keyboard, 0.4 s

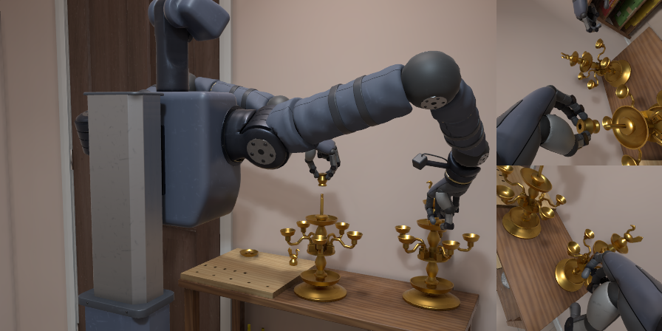R 449 285 1181, 0 100 0, -5 0 100, 27, tips 16 18 107, 17 76 108, 6 43 74, -10 40 66, -22 39 60. L 207 186 1405, 13 89 44, -98 3 21, 15, tips 15 -31 124, 24 -62 125, 6 -60 126, -10 -42 56, -22 -41 51. Base. Camera 529, 0 12 99, 100 0 0

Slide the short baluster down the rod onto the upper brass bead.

L> f4 k1 x15
